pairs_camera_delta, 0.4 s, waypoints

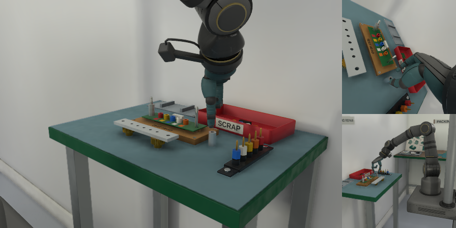R 75 7 542, -1 96 28, 21 -27 94, 14, tips 13 21 105, 13 58 105, 5 36 62. Base. Camera 206, 0 -96 -27

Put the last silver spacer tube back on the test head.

position x=+1 y=+27 z=+4 rotation rx=-0.5 ry=+0.1 rz=-0.5 grip=-1 thumb thumb_x=+0 thumb_y=+0 thumb_z=+0 index index_x=+0 index_y=+0 index_z=+0 middle middle_x=+0 middle_y=+1 middle_z=+0 | base forward=+0 left=+0 turn_left=+0.0
